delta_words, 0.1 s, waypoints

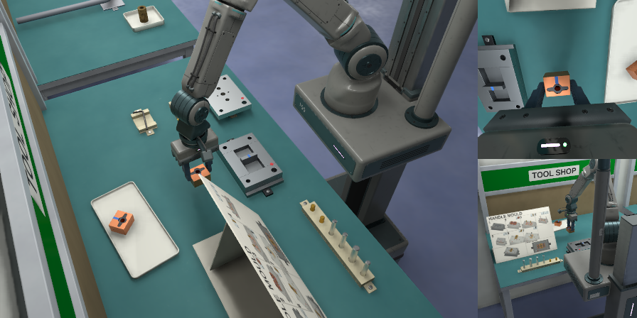R -117 852 713, 0 100 -1, -86 -1 -51, 50. Base. Camera 943, -1 75 66, 100 1 0

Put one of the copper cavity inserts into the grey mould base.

R right 88 up 1 away 87 ccw 3 close 10 B500500500
